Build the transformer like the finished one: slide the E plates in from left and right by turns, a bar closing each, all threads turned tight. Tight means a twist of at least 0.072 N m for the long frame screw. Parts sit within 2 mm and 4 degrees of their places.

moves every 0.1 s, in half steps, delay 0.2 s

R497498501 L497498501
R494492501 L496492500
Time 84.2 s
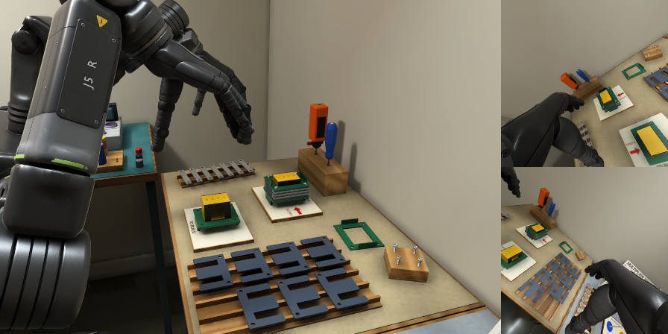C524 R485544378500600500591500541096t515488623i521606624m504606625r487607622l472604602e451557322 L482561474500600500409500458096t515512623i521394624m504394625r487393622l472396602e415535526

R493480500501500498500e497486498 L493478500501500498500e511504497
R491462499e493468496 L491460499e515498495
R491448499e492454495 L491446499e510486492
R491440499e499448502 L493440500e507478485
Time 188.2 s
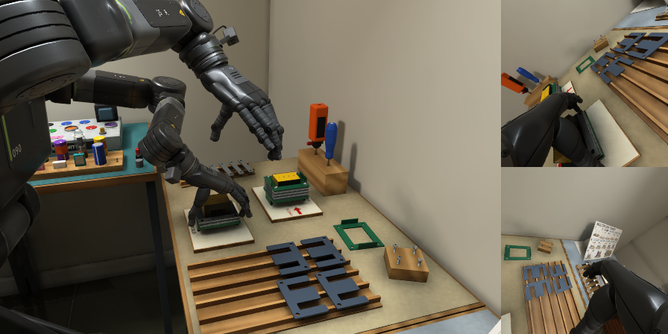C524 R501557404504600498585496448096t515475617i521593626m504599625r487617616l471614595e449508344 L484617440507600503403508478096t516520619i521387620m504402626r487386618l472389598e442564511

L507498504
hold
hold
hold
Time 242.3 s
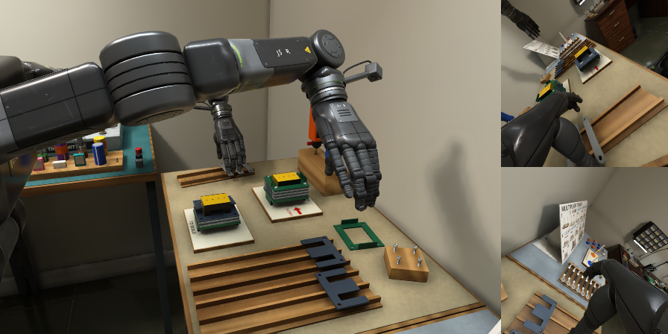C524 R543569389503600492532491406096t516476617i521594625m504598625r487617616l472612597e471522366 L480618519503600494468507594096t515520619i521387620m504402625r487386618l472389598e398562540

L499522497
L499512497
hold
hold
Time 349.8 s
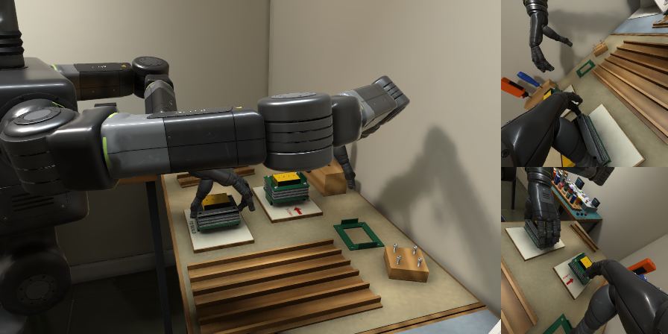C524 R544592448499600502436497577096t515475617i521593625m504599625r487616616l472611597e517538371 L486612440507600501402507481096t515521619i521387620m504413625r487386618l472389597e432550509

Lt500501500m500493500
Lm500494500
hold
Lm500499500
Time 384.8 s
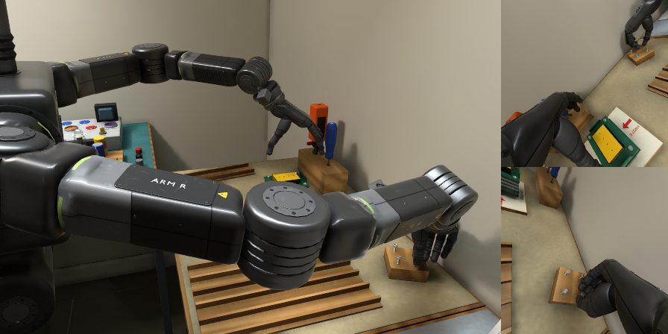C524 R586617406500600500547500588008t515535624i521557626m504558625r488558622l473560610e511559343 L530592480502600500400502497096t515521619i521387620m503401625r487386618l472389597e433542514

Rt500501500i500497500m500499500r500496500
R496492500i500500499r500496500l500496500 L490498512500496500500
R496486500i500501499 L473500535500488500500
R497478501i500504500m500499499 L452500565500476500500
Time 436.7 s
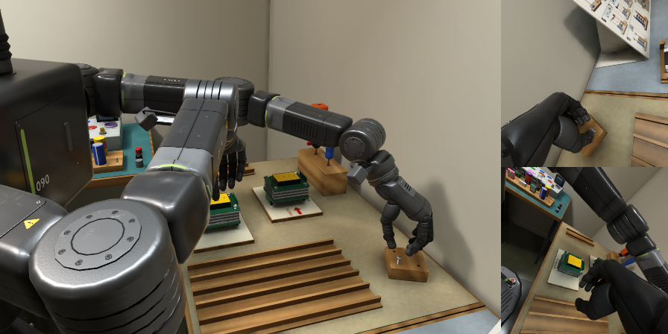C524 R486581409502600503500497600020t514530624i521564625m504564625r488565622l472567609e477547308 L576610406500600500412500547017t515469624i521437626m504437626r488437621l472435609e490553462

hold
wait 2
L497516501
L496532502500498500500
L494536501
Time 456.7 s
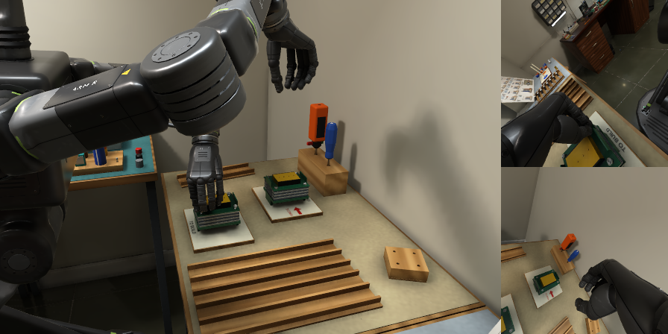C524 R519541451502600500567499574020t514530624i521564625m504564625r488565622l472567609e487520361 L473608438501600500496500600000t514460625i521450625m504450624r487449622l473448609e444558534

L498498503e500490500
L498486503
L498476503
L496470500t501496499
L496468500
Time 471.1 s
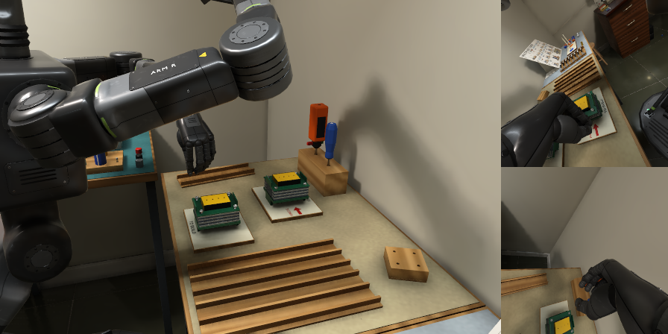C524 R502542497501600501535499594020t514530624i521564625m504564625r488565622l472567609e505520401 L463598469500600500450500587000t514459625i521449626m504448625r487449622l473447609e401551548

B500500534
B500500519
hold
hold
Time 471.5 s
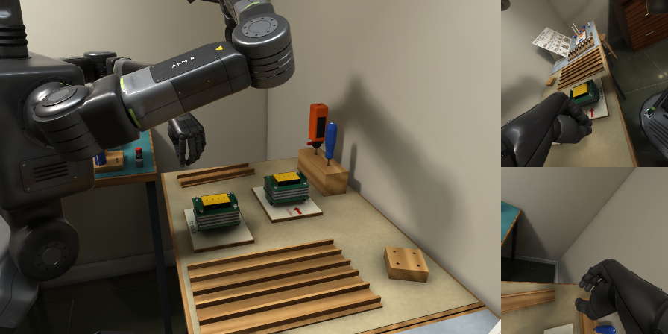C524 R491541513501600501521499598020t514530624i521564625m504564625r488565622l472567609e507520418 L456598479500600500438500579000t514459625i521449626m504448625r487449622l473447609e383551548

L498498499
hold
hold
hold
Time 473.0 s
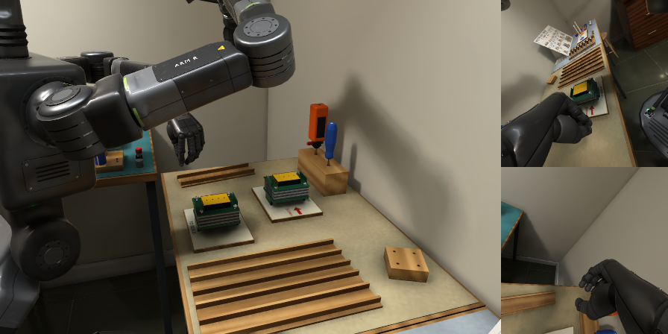C524 R491542514501600501521498598020t515529624i521564625m504565625r488565622l472567609e508520419 L456598480500600500437500578000t514459625i521449626m504448625r487449622l473447609e382551548

R571530511500538500500t500483500i500517500m500517500r500516500l501515501
R571528511500540500500r500512500
R571530511500540500500t500493500
R570528513500540500500l500502499
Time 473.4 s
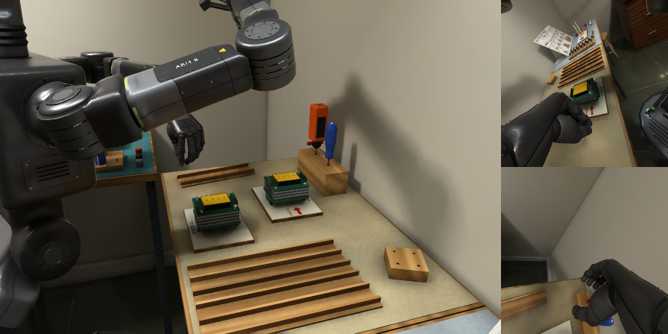C524 R503547516501600501542499591053t515513625i521582626m504582625r487581622l473583610e508522420 L456598480500600500437500578000t514459625i521449626m504448625r487449622l473447609e382551548

R570530513500538500500e494504520
R570530513501538498500
R571528511501538498500
R571530511500540500500l499504499
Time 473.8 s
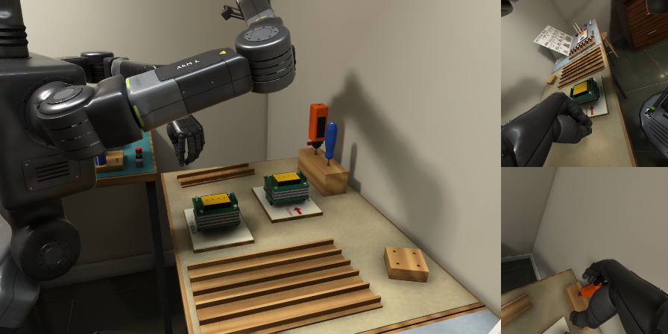C524 R517553519500600500565500576066t515506624i521587626m504587625r487587622l473587610e508524423 L456598480500600500437500578000t514459625i521449626m504448625r487449622l473447609e382551548

R571528511500540500500
R571530511498540499500
R570528513498538499500
R568528512501536498500
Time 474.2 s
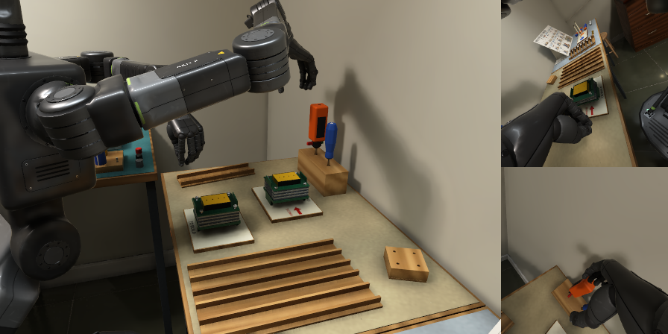C524 R532559521500600500583500556066t515506624i521587626m504588625r487587622l473589609e506526429 L456598480500600500437500578000t514459625i521449626m504448625r487449622l473447609e382551548

R557524510501532498500
R543516506501524498500
R524508503500514500500
R511502502501508498500
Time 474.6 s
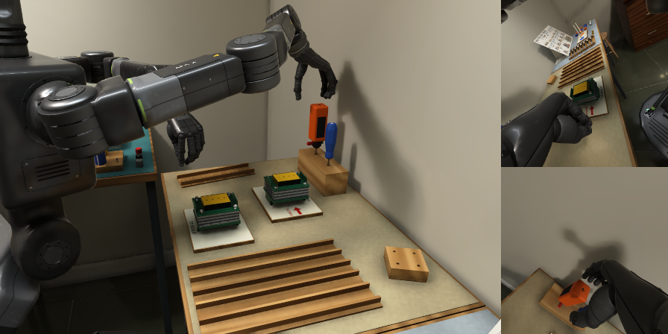C524 R545565524500600500594500535066t515506624i521587626m504588625r487587622l472590609e502529439 L456598480500600500437500578000t514459625i521449626m504448625r487449622l473447609e382551548

hold
R498498499
hold
hold
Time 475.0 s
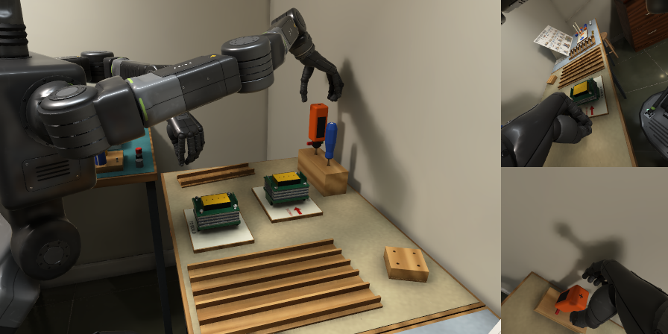C524 R549567525500600500596500528066t515506624i521587626m504588625r487587622l472590609e499530443 L456598480500600500437500578000t514459625i521449626m504448625r487449622l473447609e382551548

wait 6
R499518502499498502500t500503500i500497500m500497500r500497500l500498500
R500542504499496502500t500505500i500496500m500495500r500495500l500496500
R500572504i500496500m500495500l500496500e506534501
R499584502t500504500m500499500l500497500e509534494
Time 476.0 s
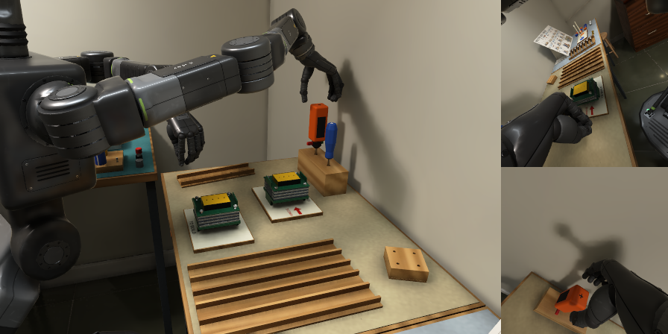C524 R549568525500600500596500528065t515507625i521587626m504587625r487587622l473589609e500530443 L456598480500600500437500578000t514459625i521449626m504448625r487449622l473447609e382551548

R499578497t501515499i500492500m500496500
R497554498t500502500i500499500m500499500
R497528498t500497500
Ri500503500
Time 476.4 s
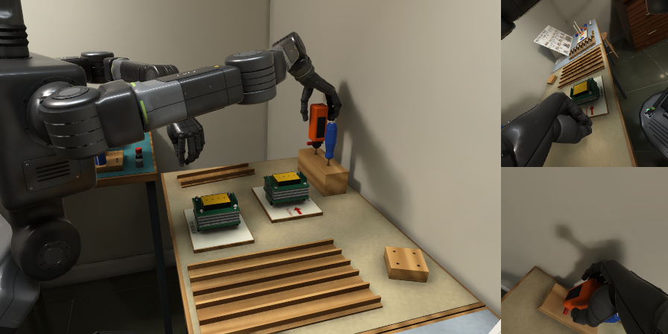C524 R549583525500600500596501529053t515514624i521582626m504583625r488583622l473584609e501536442 L456598480500600500437500578000t514459625i521449626m504448625r487449622l473447609e382551548

R498498499
Rt500499500
hold
hold
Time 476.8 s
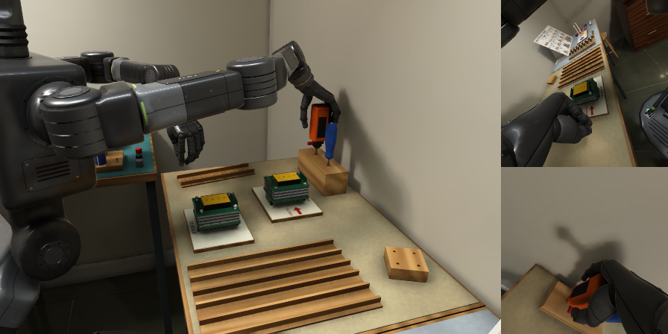C524 R549587525500600500596500529055t515512624i521582626m504582625r488583622l473584609e502538442 L456598480500600500437500578000t514459625i521449626m504448625r487449622l473447609e382551548

Rt500504500i500496500m500496500r500496500l500496500
Rt500505500i500495500m500495500r500495500l500495500
Rt500505500i500495500m500495500r500495500
Rt500504500i500495500m500495500r500495500l500496500
Rt500504500i500494500m500495500r500495500l500495500
Rt500504500i500494500m500495500r500494500
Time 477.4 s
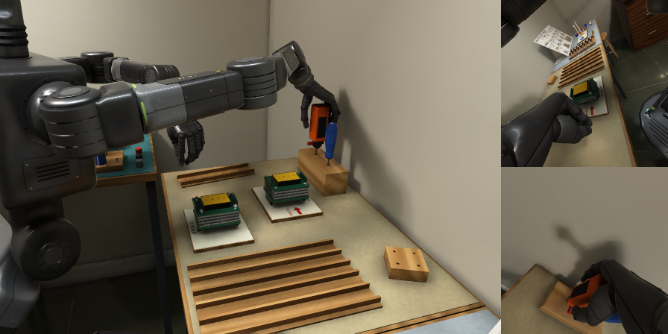C524 R549587525500600500596500529047t515516625i521578626m504577625r488578622l473580609e502539442 L456598480500600500437500578000t514459625i521449626m504448625r487449622l473447609e382551548

Rt500504500i500494500m500499500r500494500l500495500
Rt500509498i500495499m500498499r500494500l500494500
Rt502525494i499488497m500494498r500497499
Rt503538487i499482494m500490497r500494498
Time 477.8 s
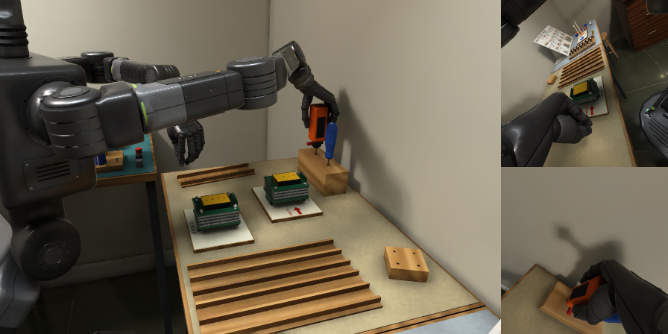C524 R549587525500600500596500529040t515518625i521572626m504573626r487572622l472574609e502538442 L456598480500600500437500578000t514459625i521449626m504448625r487449622l473447609e382551548

Rt503539486i499480494m500490497
Rt503539485i500477493m500488496l500498500
Rm501488497
Rt502538486
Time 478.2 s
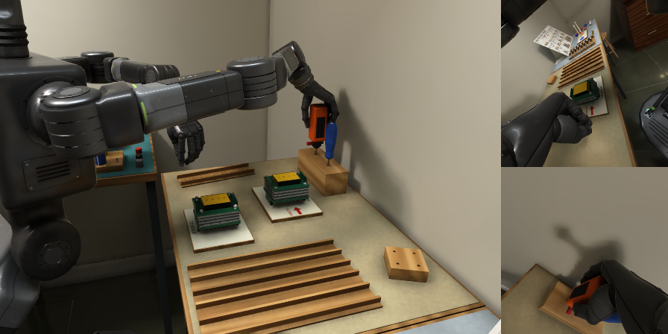C524 R549587525500600500596500529036t516521624i520572625m504572625r487571622l472570609e502539442 L456598480500600500437500578000t514459625i521449626m504448625r487449622l473447609e382551548

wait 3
R497490498 L483494513500492500500
R497478498 L468490529500482500500
R497456501 L449486548500470500500
R496434502t501538485r501494499 L438484558500462500500
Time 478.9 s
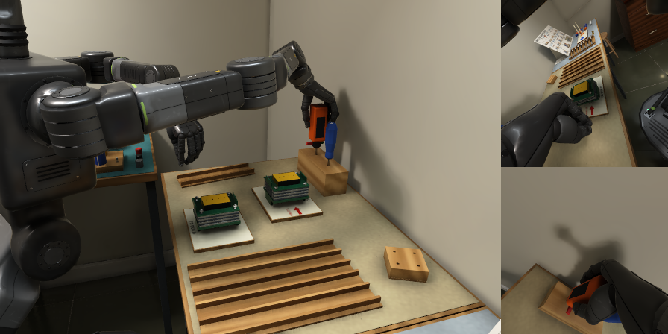C524 R549587525499600500596501529036t517521624i522572625m504572625r487571622l472568609e502538442 L455598480500600500436500577000t514459625i521449626m504448625r487449622l473447609e381551549

R496412500 L431482565500460500500
R489404498499498497500 L431482565500460500500
R467422500501490498500 L432482566500460500500e393482509
R440452502500482500500 L434482565500458500500
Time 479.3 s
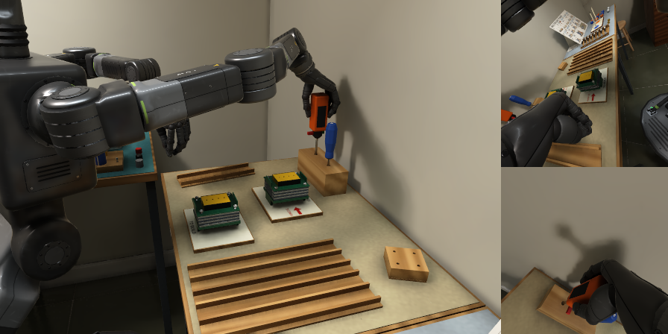C524 R549577525499600500596501529036t517521624i522572625m504572625r487571622l472568609e501534442 L445595491500600500420500560000t514459625i521449626m504448625r487449622l473447609e364548554

R412474504500474500500e515480469 L434482565500458500500
R393478509500468500500t500538485m500488496e513482472 L434482565502460501500
R381482508500464500500e510484480 L434482565502460501500
R381482508499464502500e506488487 L435482563499460502500
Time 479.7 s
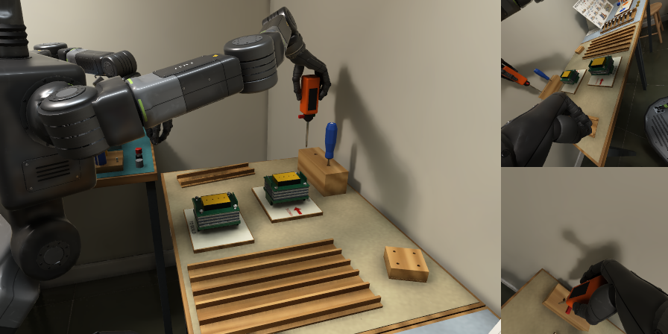C524 R539566526500600500592500539036t517521624i522572625m504572625r487571622l472568609e502528439 L432592504501600500407501536000t514459625i521449626m504448625r487449622l473447609e342546555

R381482508499466502500e500488493 L435482563500460500500
R384482508499466502500e497490498 L434482565502460501500
R393484506500468500500e494488506 L434482565502460501500
R410484505500472500500 L435482563499460502500
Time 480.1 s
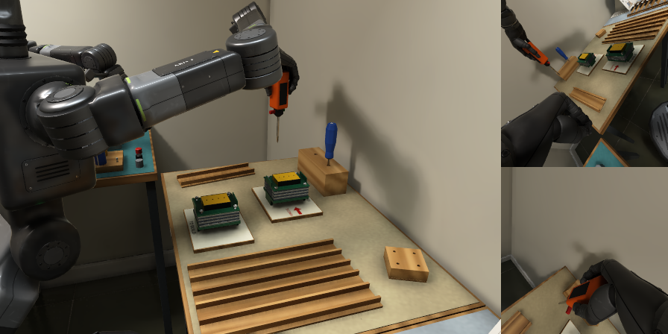C524 R516563529500600500580500560036t516521624i522572625m504572625r487571622l472568609e503526435 L419589518501600500400501509000t514459625i521449626m504448625r487449622l473447609e322544550

R444490503 L435482563499460502500
R479494499499494502500 L436482564502458501500
L436482564502458501500
L437482562502460501500
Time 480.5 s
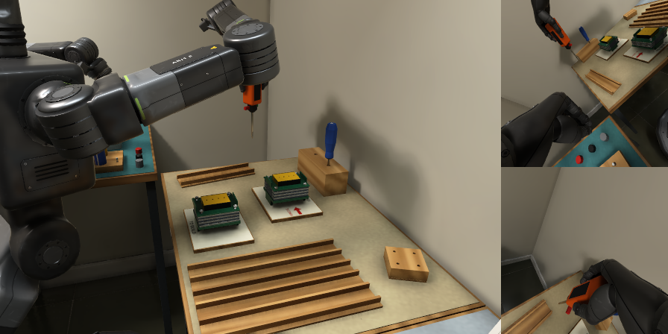C524 R498561530501600500568500573036t516521624i522572625m504572625r487571622l472568609e502524436 L405586531501600499402500481000t514459625i521449626m504448625r487449622l473447609e304544541

L435480563500460500500
Rt499538486r501493498 L432482563500460500500
L435482563500460500500
R499496497 L436482561502460501500
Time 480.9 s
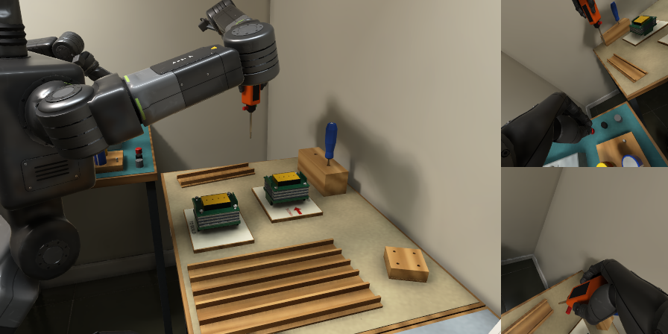C524 R498561530500600499568501574036t516521624i522572625m504572625r487571622l472568609e502524436 L393583544501600500411500455000t514459625i521449626m504448625r487449622l473447609e293544531

L441482557502462501500e477508473
L450484549501468503500
L470490529500480500500
hold
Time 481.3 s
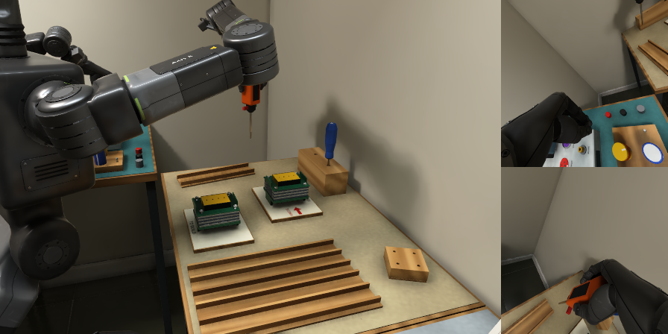C524 R498561530500600499568501574036t515521624i522572625m504572625r487571622l472568609e502524436 L380580556501600500426501432000t514459625i521449626m504448625r487449622l473447609e286545524

hold
hold
hold
hold
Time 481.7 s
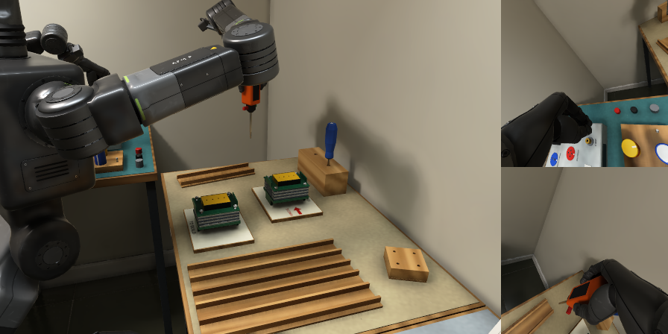C524 R498561530500600499568501574036t515521624i522572625m504572625r487571622l472568609e502524436 L376579560501600500433500426000t514459625i521449626m504448625r487449622l473447609e284546522

L502496497
R502496497 L503496495
hold
hold
hold
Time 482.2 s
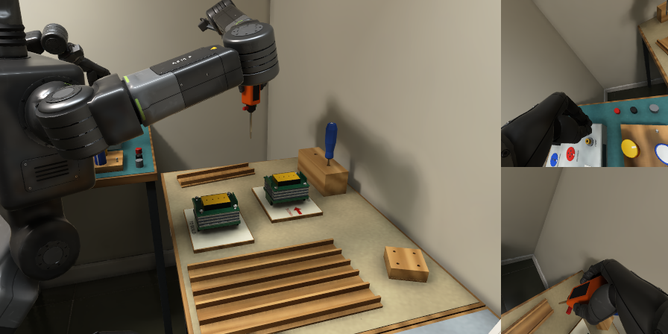C524 R498561530500600499568501574036t515521624i522572625m504572625r487571622l472568609e502524436 L376579560501600500433500426000t514459625i521449626m504448625r487449622l473447609e285546522

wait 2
B499499496
B495496485
B489493470
B483490455
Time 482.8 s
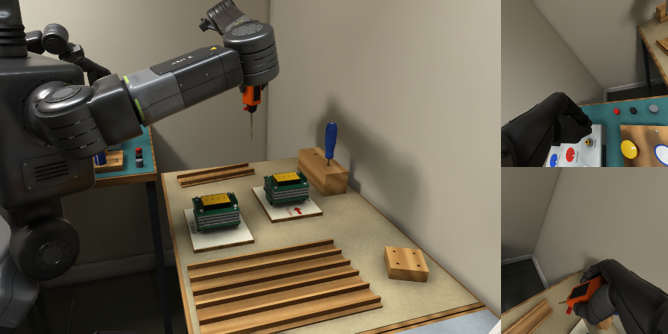C524 R499561529500600499568501573036t515521624i522572625m504572625r487571622l472568609e502524435 L377579560501600500432500427000t514459625i521449626m504448625r487449622l473447609e285546523

B478487444
B475485434
B473484428
B473484426
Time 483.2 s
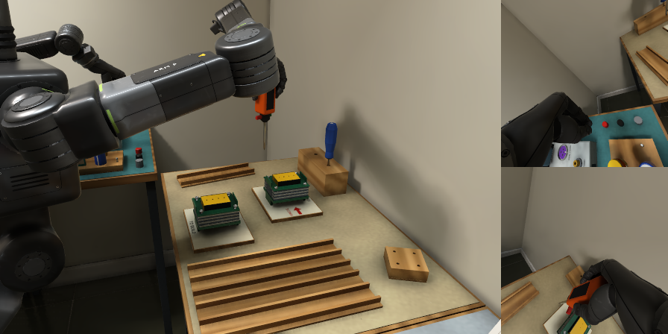C524 R510561503500600499578501563036t515521624i522572625m504572625r487571622l472568609e501524413 L394578551501600500422500437000t514459625i521449626m504448625r487449622l473447609e295546527

B473484427
Rt501538486m501488496 B474485430
B476486438
B480488448
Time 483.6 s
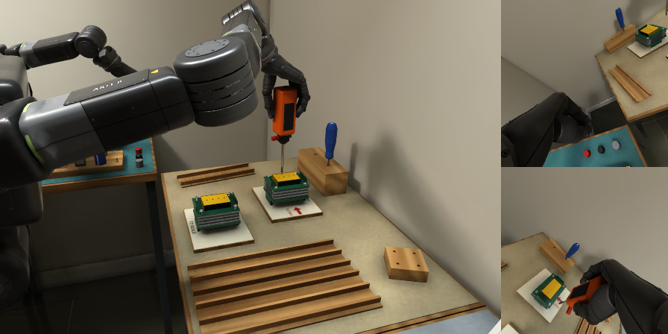C524 R520561462500600499589501545036t515521624i522572625m504572625r487572622l472568609e491524377 L416578534500600500411500455000t514459625i521449626m504448625r487449622l473447609e315546531

B486491461
B492495476
B497498490
hold
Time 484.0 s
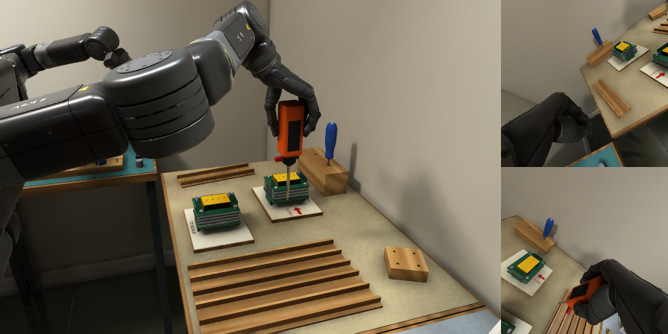C524 R521560434500600500595500532036t515521624i522572625m504572625r488572622l472568609e479524352 L428578519501600500405501468000t514459625i521449626m504448625r487449622l473447609e329546531

hold
hold
hold
hold
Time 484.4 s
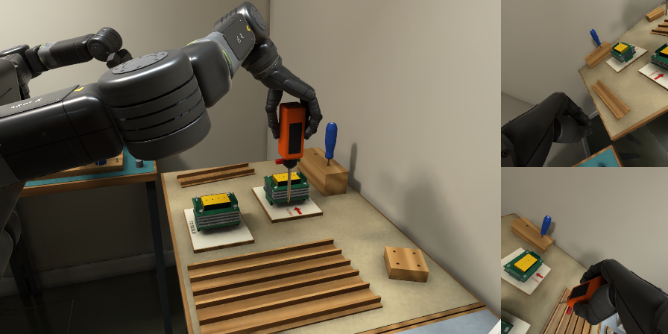C524 R521561434500600499595501531036t515521624i522572625m504572625r488572622l472568609e478524349 L430579520500600500405500469000t514459625i521449626m504448625r487449622l473447609e331546531

hold
R498496499
hold
hold
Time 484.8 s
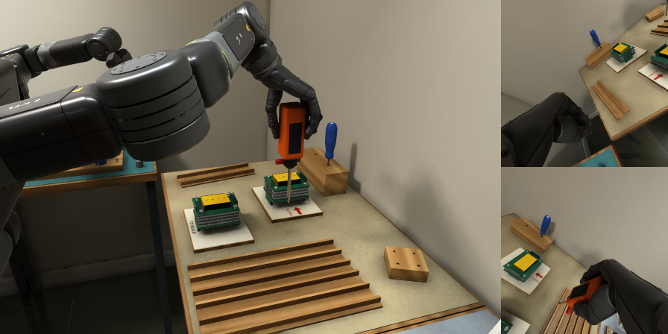C524 R521561433500600499595501531036t515521624i522572625m504572625r488572622l472568609e478524349 L430578519501600500405500469000t514459625i521449626m504448625r487449622l473447609e331546531

hold
Rt502538486
hold
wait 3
R478498512
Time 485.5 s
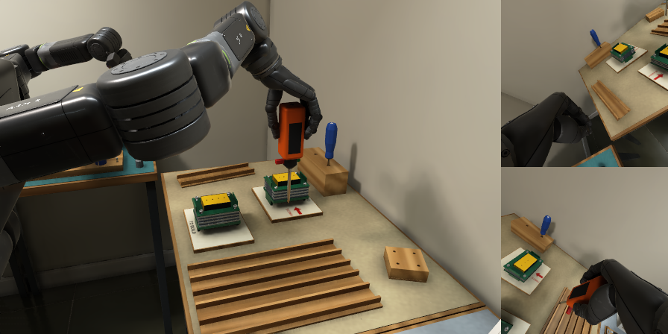C524 R521561433500600499595501531036t515521624i522572625m504572625r488571622l472568609e478524349 L430579519501600500405500469000t514459625i521449626m504448625r487449622l473447609e331546531

R455500531
R428502551
R414502562501498498500
R406504566e493490557
R405504568e487484565
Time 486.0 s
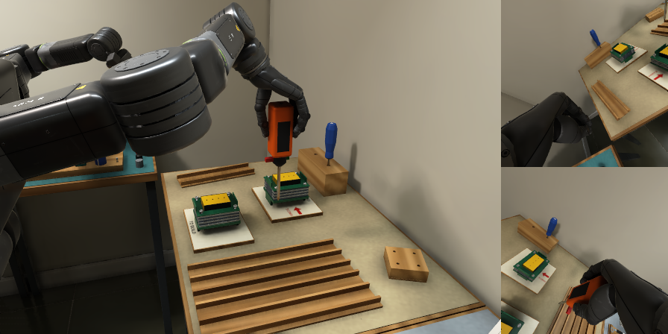C524 R514562439500600499595501531036t515521624i522572625m504572625r488571622l472568609e478524353 L430578519501600500405500469000t514459625i521449626m504448625r487449622l473447609e331546531

R409504566e485486566
R415508560e484492568
R435512544e488500549
R459516528502498501500e493506533
